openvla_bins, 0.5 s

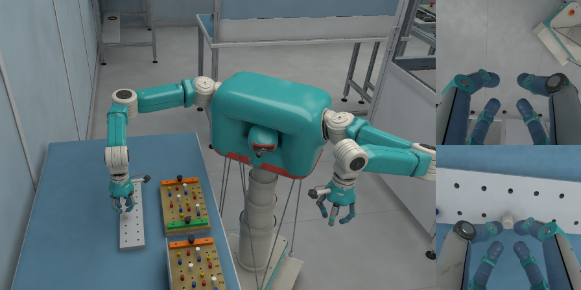R -325 215 1393, -3 83 56, -47 48 -74, 22, tips 0 -18 123, 17 0 123, 0 18 123, -17 0 123. L 330 205 1146, -4 83 56, -89 -28 36, 32, tips 0 22 123, 22 0 123, 0 -23 124, -23 0 123. Base. Camera 1045, 4 -83 -56

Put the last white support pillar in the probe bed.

127 143 139 130 127 129 44 128 128 128 128 128 128 128 128 128 128 128 128 128 128 128 128 128 128 65 128 128 128 128 128 128 128 128 128 128 128 128 128 128 128
